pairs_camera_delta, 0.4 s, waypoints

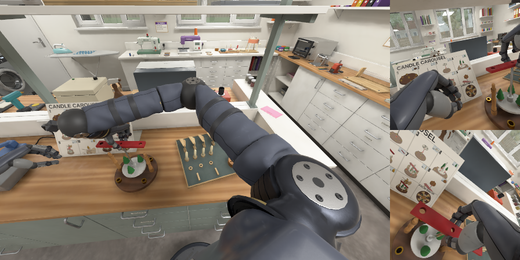R -301 54 538, 2 73 68, 2 -68 73, 25, tips 15 26 125, 24 66 125, 6 66 125, -10 43 56, -22 42 51. L -534 111 503, 53 33 78, 0 92 -39, 5, tips 15 -37 125, 21 -57 126, 4 -57 126, -12 -57 122, -28 -60 109. Base. Head -41 43. Camera 636, 0 -73 -68

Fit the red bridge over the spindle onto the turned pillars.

R: position x=+0 y=+7 z=+8 rotation rx=+0.2 ry=+0.3 rz=+0.0 grip=-15 thumb thumb_x=+1 thumb_y=+18 thumb_z=-5 index index_x=-1 index_y=-9 index_z=-2 middle middle_x=+0 middle_y=-7 middle_z=-3 ring ring_x=+0 ring_y=+0 ring_z=+0 little little_x=+0 little_y=+0 little_z=+1 | L: position x=+0 y=+0 z=+0 grip=+1 thumb thumb_x=+0 thumb_y=+1 thumb_z=+1 index index_x=+0 index_y=+0 index_z=+0 middle middle_x=+0 middle_y=+0 middle_z=+0 ring ring_x=+0 ring_y=+0 ring_z=+0 little little_x=+0 little_y=+1 little_z=+0 | base forward=+0 left=+0 turn_left=+0.0 | head pan=+0.1 tilt=+0.0
